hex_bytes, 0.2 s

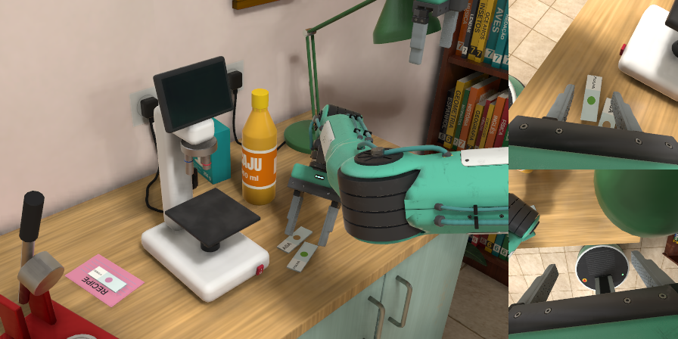R 327 333 972, 0 100 0, 66 0 75, 110. L 99 629 799, -29 80 -53, -88 0 48, 55. Camera 681, 0 52 85, 100 -1 0

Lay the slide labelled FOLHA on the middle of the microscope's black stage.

8008008008008008000007D38199518008008007ED
